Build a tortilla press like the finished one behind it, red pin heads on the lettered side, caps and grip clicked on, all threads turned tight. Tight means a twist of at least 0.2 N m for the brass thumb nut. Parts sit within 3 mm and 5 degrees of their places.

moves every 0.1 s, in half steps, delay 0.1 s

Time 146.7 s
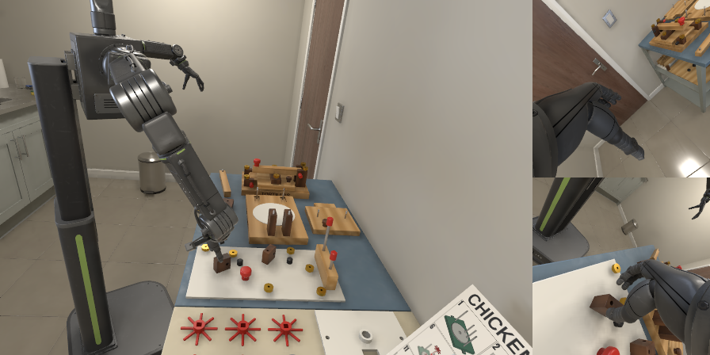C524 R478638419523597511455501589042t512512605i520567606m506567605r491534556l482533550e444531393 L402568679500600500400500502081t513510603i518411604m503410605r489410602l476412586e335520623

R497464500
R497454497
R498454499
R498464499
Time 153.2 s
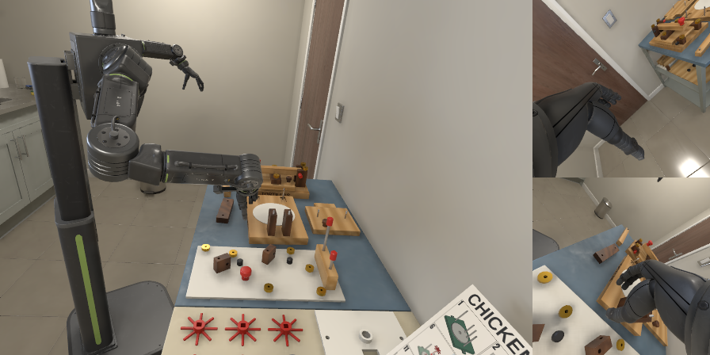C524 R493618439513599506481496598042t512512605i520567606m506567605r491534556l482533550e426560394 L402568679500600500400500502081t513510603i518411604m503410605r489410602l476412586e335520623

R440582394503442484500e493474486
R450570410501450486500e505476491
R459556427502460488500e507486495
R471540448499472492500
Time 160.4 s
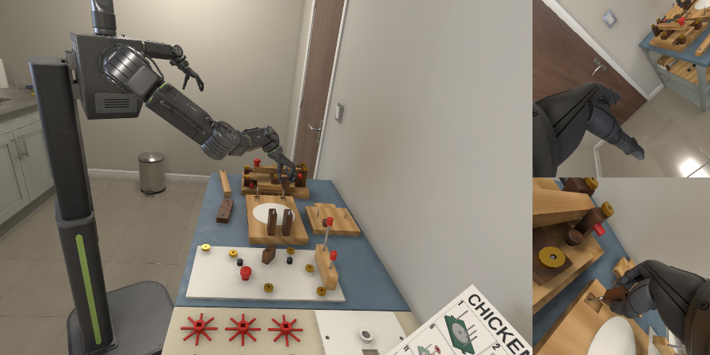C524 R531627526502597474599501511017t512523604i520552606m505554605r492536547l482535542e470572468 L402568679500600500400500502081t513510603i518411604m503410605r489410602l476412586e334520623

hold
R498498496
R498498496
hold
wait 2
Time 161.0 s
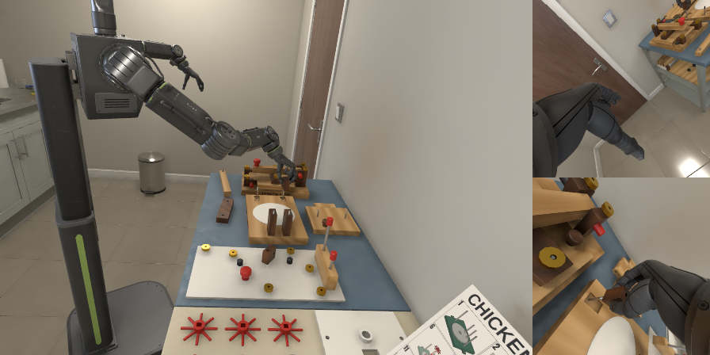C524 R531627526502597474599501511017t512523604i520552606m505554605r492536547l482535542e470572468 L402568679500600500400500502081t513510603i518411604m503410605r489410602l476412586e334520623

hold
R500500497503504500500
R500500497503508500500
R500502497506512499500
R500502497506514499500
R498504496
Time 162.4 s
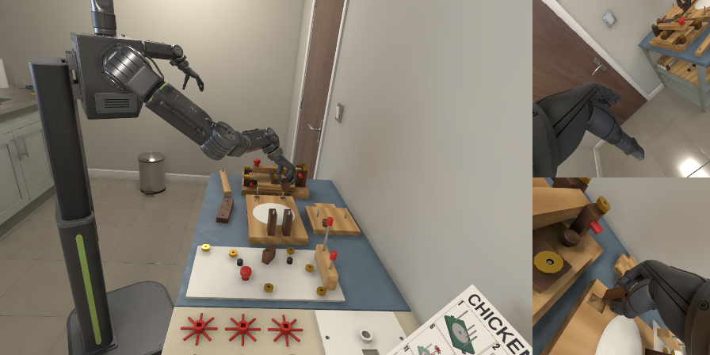C524 R531629526501597477600500503017t512523604i520552606m505554605r492536547l482535542e469573470 L402568679500600500400500502081t513510603i518411604m503410605r489410602l476412586e334520623

R498506496
hold
R498502499
hold
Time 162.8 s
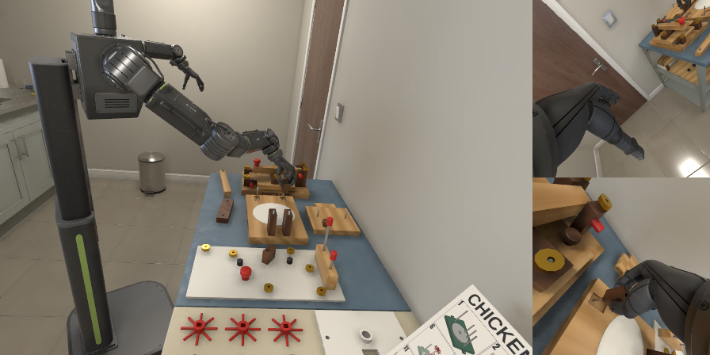C524 R531630526501597477600500503017t512523604i520552606m505554605r492536547l482535542e469573470 L402568679500600500400500502081t513510603i518411604m503410605r489410602l476412586e334520623

hold
hold
hold
Ri498489496m501494498
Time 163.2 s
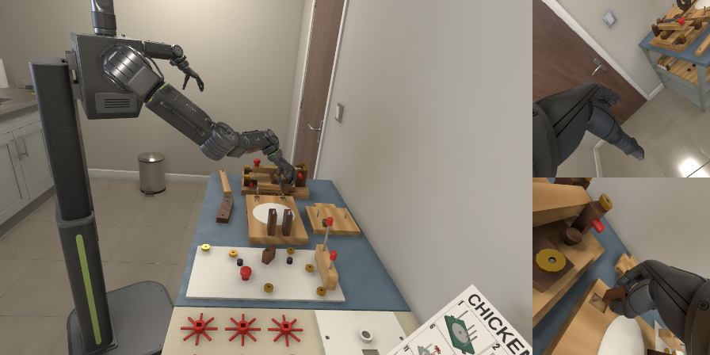C524 R531631526501597477600500503017t512523604i520552606m505554605r492536547l482535542e469573470 L402568679500600500400500502081t513510603i518411604m503410605r489410602l476412586e334520623

hold
R499498494
hold
hold
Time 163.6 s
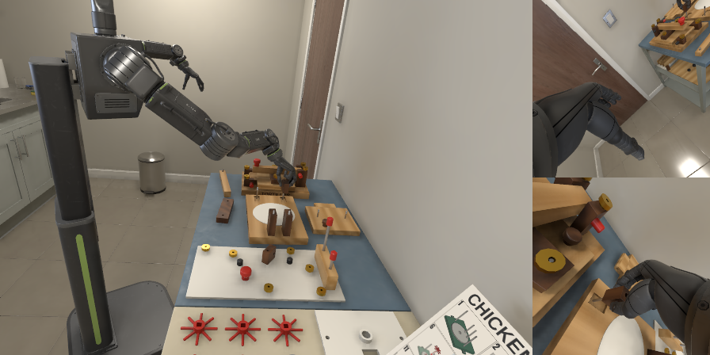C524 R531631526501597477600500503017t512523604i520552606m506554605r492536547l482535542e469573470 L402568679500600500400500502081t513510603i518411604m503410605r489410602l476412586e334520623

hold
R500510497
R500522497
R498536496
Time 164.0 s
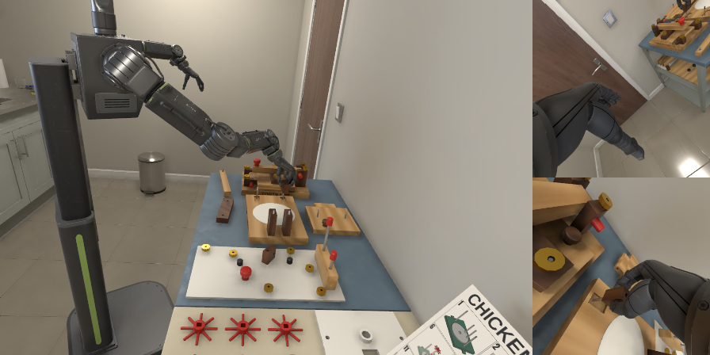C524 R531631526501597478600500503017t511523604i520552606m506554605r492536547l482535542e469573470 L402568679500600500400500502081t513510603i518411604m503410605r489410602l476412586e334520623

R498540496
R498538496
R498530499
R497520497500498500500
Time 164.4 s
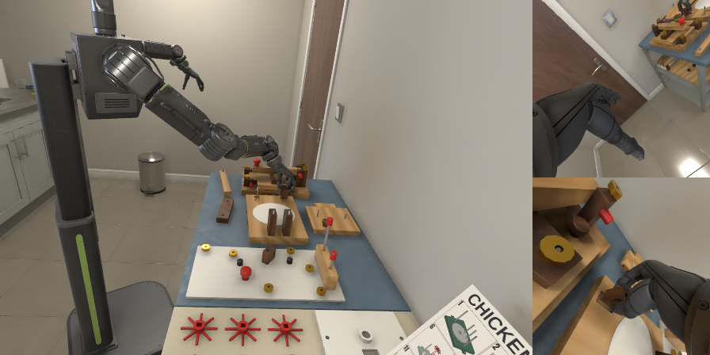C524 R531638526500597477600500503017t511523604i520552606m506554605r492536547l482535542e467575472 L402568679500600500400500502081t513510603i518411604m503410605r489410602l476412586e334520623

R497512497500496500500
R498506496
R499502494500502500500
R499500494500506500500t504516495
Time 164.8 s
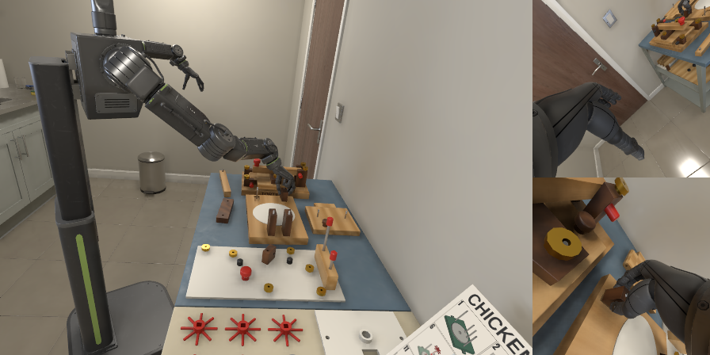C524 R531640526501597477600500504017t511523604i520552606m506554605r492536547l482535542e467575473 L402568679500600500400500502081t513510603i518411604m503410605r489410602l476412586e334520623

R501500496500508500500
hold
R500498500
hold
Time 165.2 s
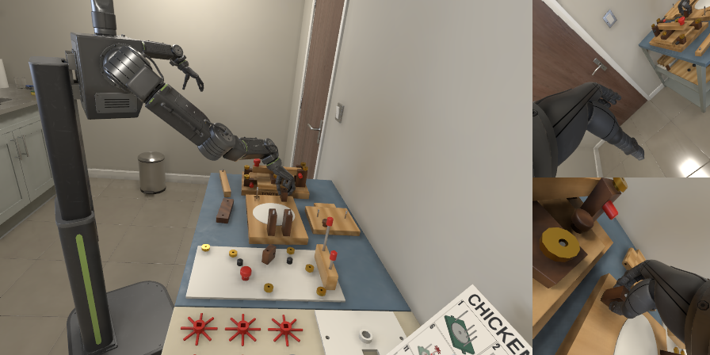C524 R532640526500597477600500501017t513523605i520552606m506554605r492536547l482535542e467575475 L402568679500600500400500502081t513510603i518411604m503410605r489410602l476412586e334520623

R497498500501498498500
R497500497501494498500
R495500496500492500500
R497500495502492501500
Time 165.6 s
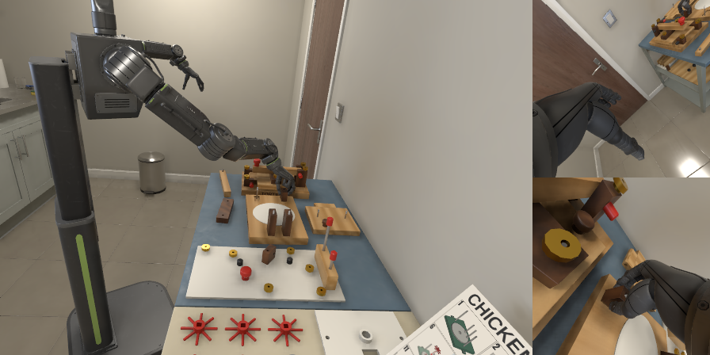C524 R531640526501597477600500502017t513523604i520552606m506554605r492536547l482535542e466575475 L402568679500600500400500502081t513510603i518411604m503410605r489410602l476412586e334520623

hold
R499500494
R501498496500500500500
R500498497500504500500
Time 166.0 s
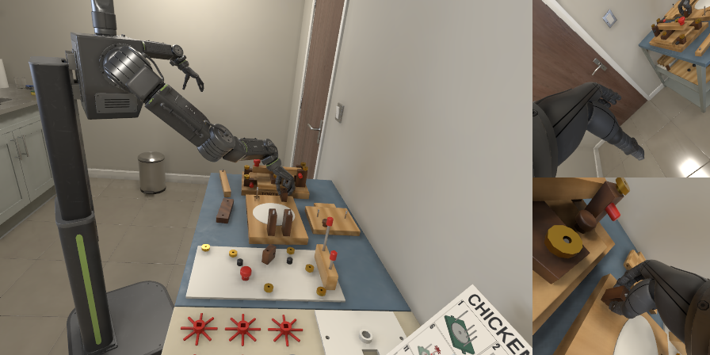C524 R531640526501598478600500505017t513523604i520552606m506554605r492536547l482535542e467576473 L402568679500600500400500502081t513510603i518411604m503410605r489410602l476412586e334520623

R500498500500506500500
R498500499500508500500
R498500499500508500500
R498500499500502500500
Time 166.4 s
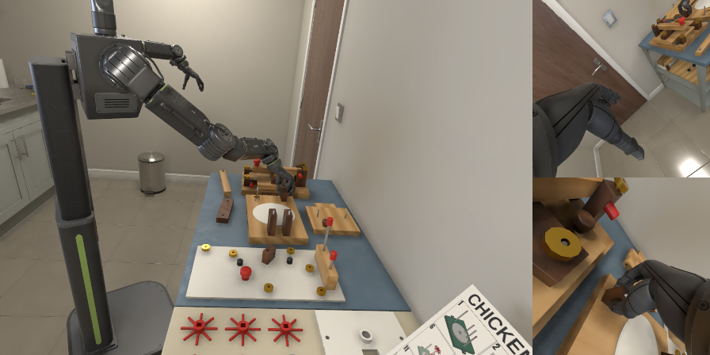C524 R531640526500597478600500502017t513523604i520552606m506554605r492536547l482535542e466575474 L402568679500600500400500502081t513510603i518411604m503410605r489410602l476412586e334520623

R498500496500498500500
hold
hold
R500500497500498500500
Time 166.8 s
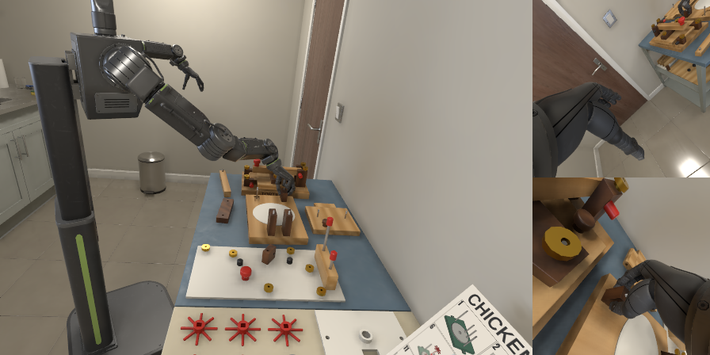C524 R531641526500597477600500502017t513523604i520552606m506554605r492536547l482535542e466575474 L402568679500600500400500502081t513510603i518411604m503410605r489410602l476412586e334520623

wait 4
R500504497
R498506496
R498508496
R498510496
R500498497
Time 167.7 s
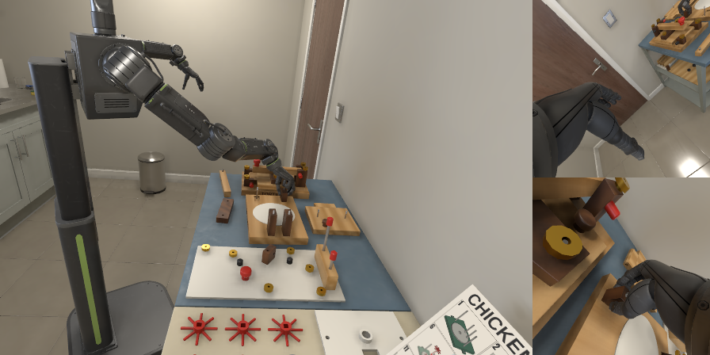C524 R531641526501597477600500503017t512523604i520552605m506554605r492536547l482535542e466575475 L402568679500600500400500502081t513510603i518411604m503410605r489410602l476412586e334520623

hold
hold
Rt502517495i498491497m499495498
hold
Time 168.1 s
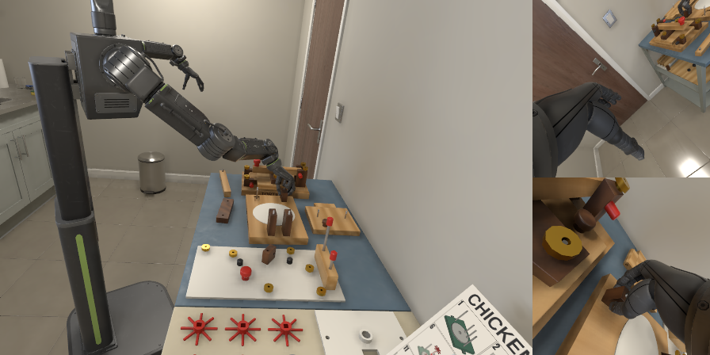C524 R532641526500597477600500503017t512523604i520552605m506554605r492536547l482535542e466575475 L402568679500600500400500502081t513510603i518411604m503410605r489410602l476412586e334520623

hold
R498492496
R498486496
hold
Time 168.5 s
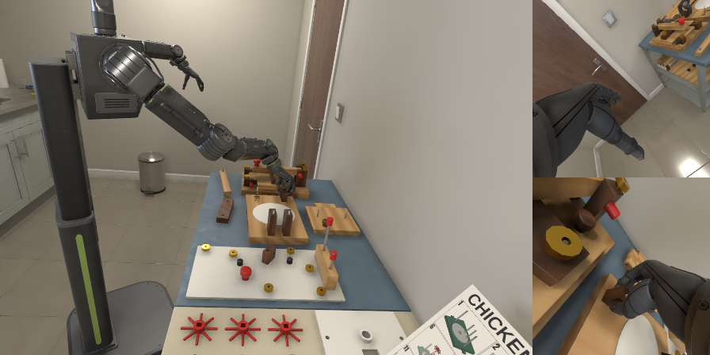C524 R531641526500597477600500503017t512523604i519552605m506554605r492536547l482535542e466576474 L402568679500600500400500502081t513510603i518411604m503410605r489410602l476412586e334520623

hold
hold
hold
hold
hold
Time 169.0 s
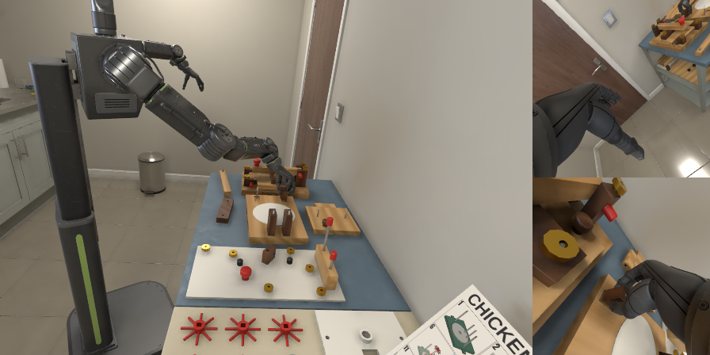C524 R531639526500597477600500503017t512523604i519552606m506554605r492536547l482535542e467575473 L402568679500600500400500502081t513510603i518411604m503410605r489410602l476412586e334520623

hold
R500502497500504500500
R500506497502506501500
R500506497502508501500
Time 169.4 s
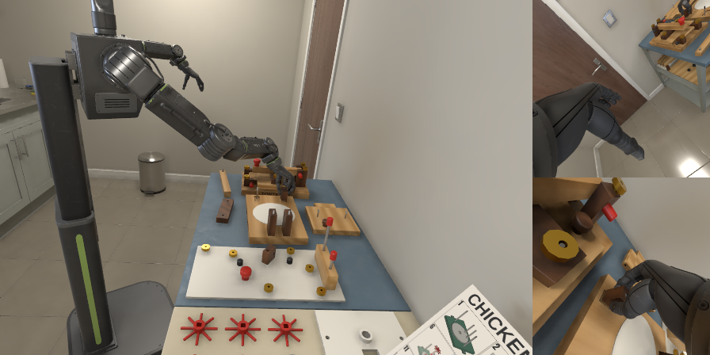C524 R531639526500597477600500502017t512523604i519552606m506554605r492536547l482535542e467575474 L402568679500600500400500502081t513510603i518411604m503410605r489410602l476412586e334520623

R500504500
hold
R497500500500498500500
R496498499500492500500
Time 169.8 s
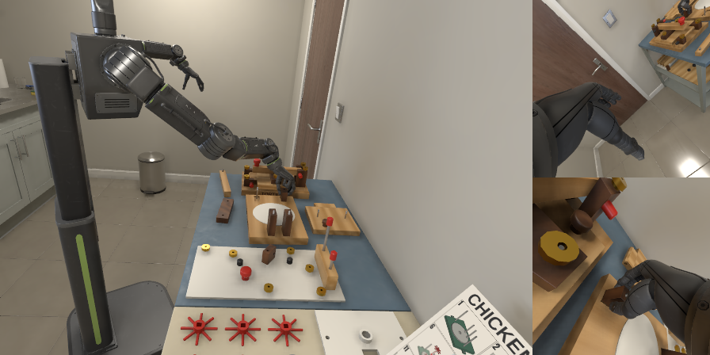C524 R532640526499598478600501499017t512523604i519552606m506554605r492536547l482535542e466575476 L402568679500600500400500502081t513510603i518411604m503410605r489410602l476412586e334520623

R495498496500486500500
R497498495500486500500
R498498493500486500500
hold
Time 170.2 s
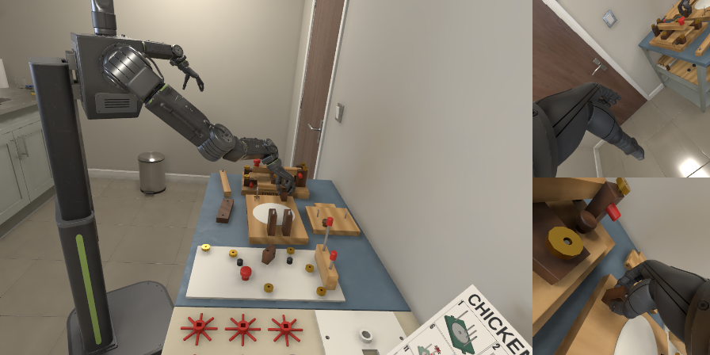C524 R531640526500597478600501506017t512523604i519553606m506554605r492536547l482535542e466576474 L402568679500600500400500502081t513510603i518411604m503410605r489410602l476412586e334520623

R501498496500498500500
R501500498501506498500
R500500500501510498500
R500500500500514500500
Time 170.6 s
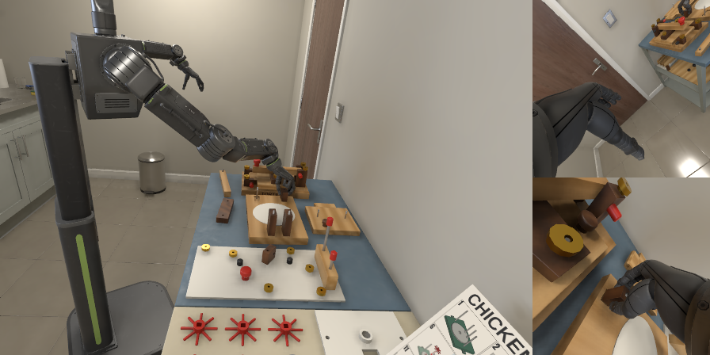C524 R531640526501597478600500507017t512523604i519553606m506554605r492536547l482535542e467576473 L402568679500600500400500502081t513510603i518411604m503410605r489410602l476412586e334520623

R498498499500514500500t501516495i499490497
R496498499500512500500
R495498496
R497498495500500500500
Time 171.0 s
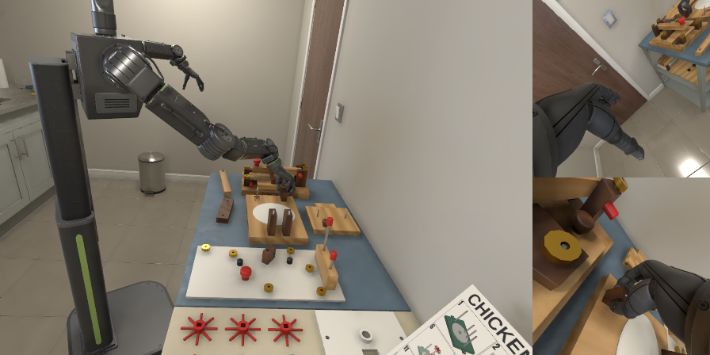C524 R531640526500597478600500499017t511524604i520553606m506554605r492536547l482535542e466576476 L402568679500600500400500502081t513510603i518411604m503410605r489410602l476412586e334520623

R498500493500494500500
R501500493500488500500
R499500494500486500500
R500498497502486501500
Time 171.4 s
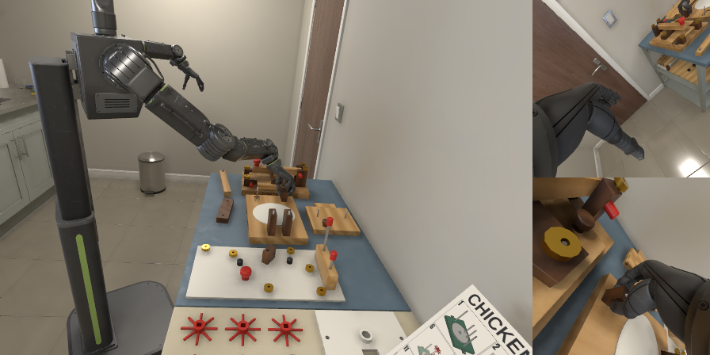C524 R531641526500597477600500503017t511524604i520553606m506554605r492536547l482535542e466576474 L402568679500600500400500502081t513510603i518411604m503410605r489410602l476412586e334520623

R501498498502490501500
R501500498500498500500
R498500499500508500500
hold
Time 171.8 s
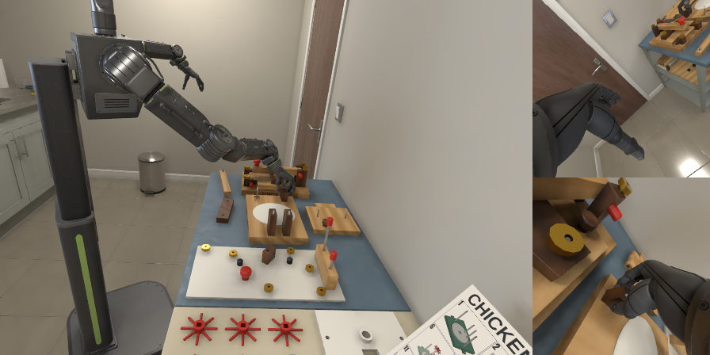C524 R531641526501597478600501507017t512524604i520553606m506554605r492536547l482535542e466576473 L402568679500600500400500502081t513510603i518411604m503410605r489410602l476412586e334520623

hold
hold
hold
hold
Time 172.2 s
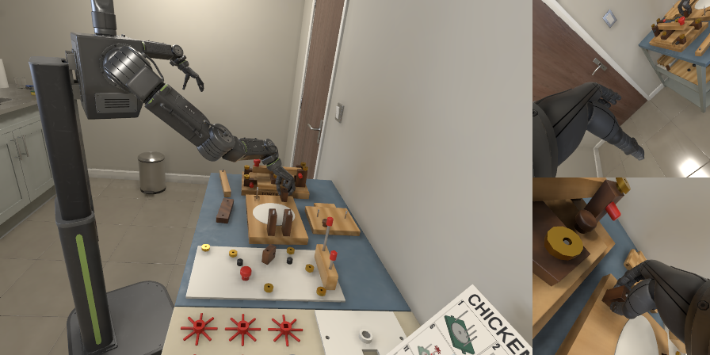C524 R531641526500597478600501504017t511524604i520552606m506554605r492536547l482535542e466576474 L402568679500600500400500502081t513510603i518411604m503410605r489410602l476412586e334520623

R498500496
R498504496
R498506496t504516496i499490497m499494498
R498508496
R500498497
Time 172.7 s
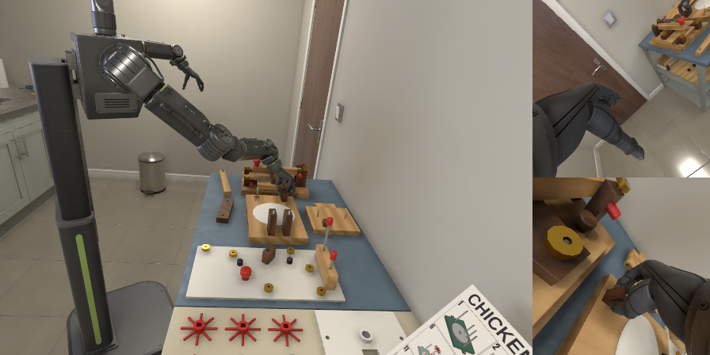C524 R531641526500597478600501504017t511524604i520552606m506554605r492536547l482535542e466576474 L402568679500600500400500502081t513510603i518411604m503410605r489410602l476412586e334520623

hold
hold
hold
R498500496
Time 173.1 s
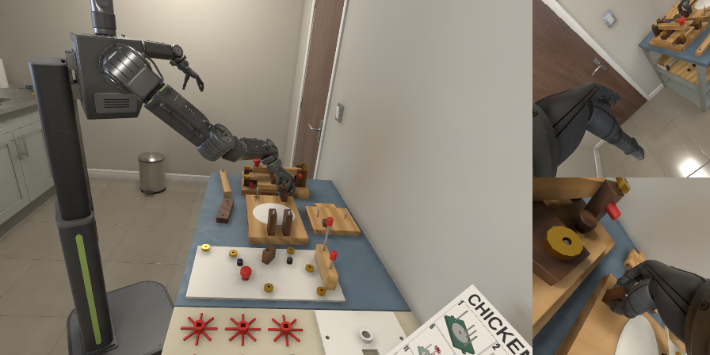C524 R532641526500597478600501504017t512523605i520552606m505554605r492536547l482535542e466576474 L402568679500600500400500502081t513510603i518411604m503410605r489410602l476412586e334520623

hold
hold
R498494496
R498488496
R498486496
